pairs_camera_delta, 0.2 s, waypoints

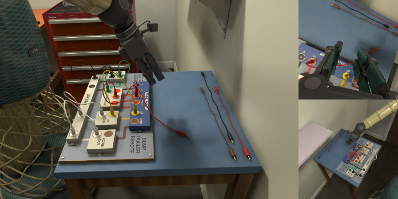R 14 -81 692, 47 67 57, 17 56 -81, 36. Camera 493, -3 -82 -58

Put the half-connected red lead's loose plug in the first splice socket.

position x=+17 y=+25 z=-14 rotation rx=+0.7 ry=+10.2 rz=+0.4
